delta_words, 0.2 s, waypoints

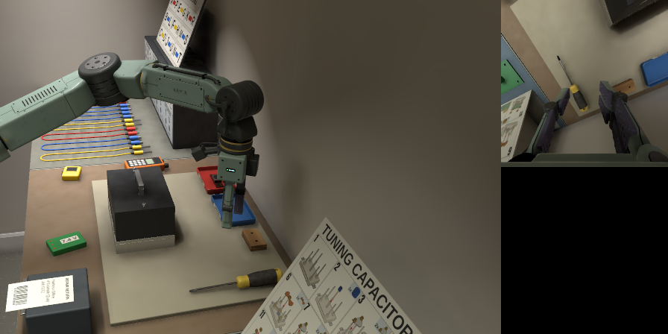R 0 582 935, -2 100 0, 15 0 99, 50. Base. Camera 750, 3 45 89, 100 -7 0

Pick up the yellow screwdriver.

R right 47 down 13 near 18 ccw 15 tipright 1 B500500500
